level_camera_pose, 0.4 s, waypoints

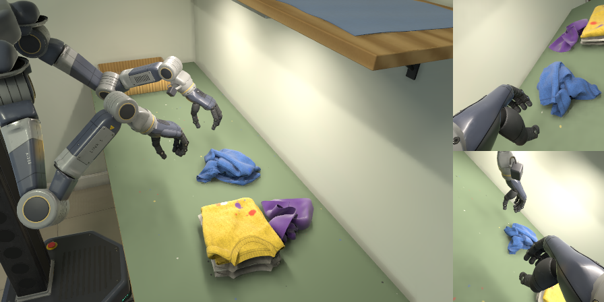R -161 610 896, 7 100 5, 79 -9 61, 25, tips 15 27 124, 21 66 125, 4 67 125, -13 67 121, -28 69 109. L -65 660 1146, 4 100 0, -99 4 14, 42, tips 15 -19 124, 21 -75 125, 4 -75 125, -13 -76 122, -28 -78 109. Base. Camera 1563, 1 56 83, 100 -1 0
R460653474507600505579491561025t500500500i500500500m500500500r500500500l500500500 L484665537504600500401504514042t500500500i500500500m500500500r500500500l500500500 B500500500

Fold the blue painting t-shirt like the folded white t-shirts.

R460653474506600505579492561025 L484666537517598491406519527049t500504500i500496500m500496500r500496500l500496500 B500501500
